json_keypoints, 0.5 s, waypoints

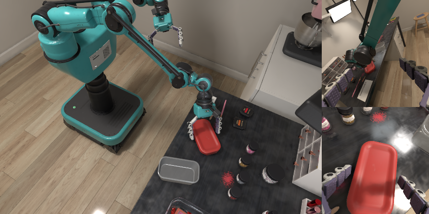R 820 -170 18, 37 -37 -85, -71 -70 0, 116. L 510 1 262, 56 -76 -34, -83 -47 -31, 116. Camera 829 -700 886, -24 53 -81, 87 48 5
{"right": {"points": [775.4, -125.0, 120.5, 868.0, -122.1, 18.3, 771.1, -217.5, 18.3]}, "left": {"points": [442.8, 91.6, 302.5, 453.7, -31.4, 241.0, 566.0, 32.6, 283.1]}}

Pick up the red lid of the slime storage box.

{"right": {"points": [776.7, -127.4, 118.8, 854.3, -137.7, 16.0, 786.6, -205.7, 16.5]}, "left": {"points": [442.5, 90.9, 302.1, 453.3, -32.1, 240.6, 565.7, 31.9, 282.8]}}
